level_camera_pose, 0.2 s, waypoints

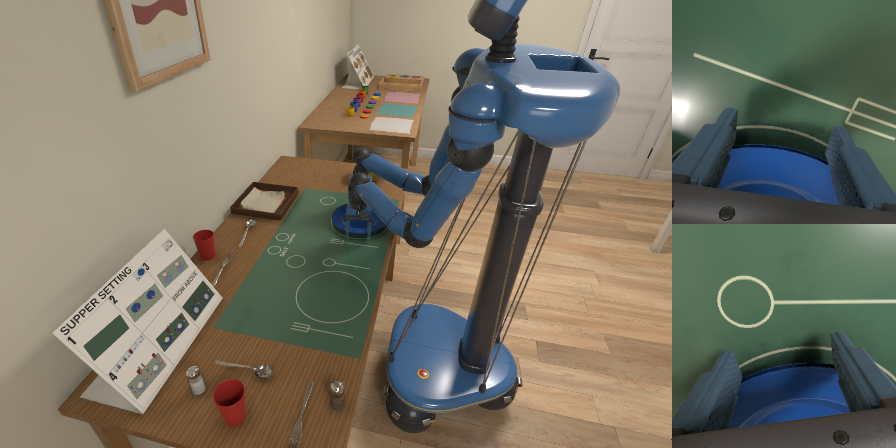R 105 926 1551, 1 100 7, 100 0 -8, 76. L 84 928 1297, -1 100 -6, -100 0 8, 75. Base. Camera 1719, 0 56 83, 100 1 0
R526731638501600507600500492076 L521732574499600494400500508075 B500500500

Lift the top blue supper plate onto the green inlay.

R526731638501600510600500492076 L521731575499600491400500508075 B500499500
